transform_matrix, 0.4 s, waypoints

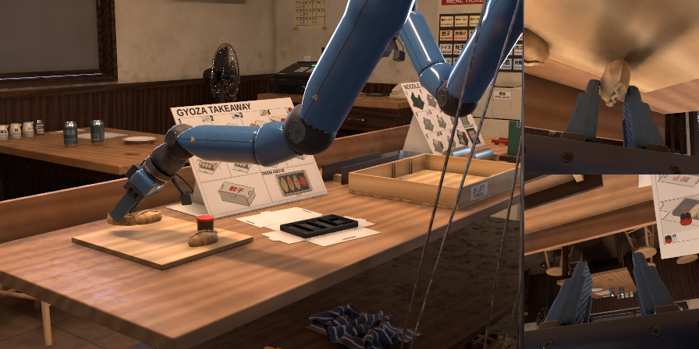R 652 -360 1140, 64 0 -77, 0 100 0, 44. L 697 392 859, 58 35 -73, -51 86 0, 27. Base. Camera -658 1217 1241, 72 -67 -19, -68 -73 -1
right matrix: -0.767 0.002 0.641 0.652 0.001 1.000 -0.002 -0.360 -0.641 -0.001 -0.767 1.140; gripper: 0.044
left matrix: -0.630 -0.514 0.582 0.697 -0.377 0.858 0.350 0.392 -0.679 0.001 -0.734 0.859; gripper: 0.027
base: 0.000 0.000 0.000

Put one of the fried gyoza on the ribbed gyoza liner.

right matrix: -0.767 0.002 0.642 0.652 0.001 1.000 -0.002 -0.360 -0.642 -0.001 -0.767 1.140
left matrix: -0.666 -0.412 0.622 0.656 -0.299 0.911 0.284 0.338 -0.684 0.003 -0.730 0.888; gripper: 0.025
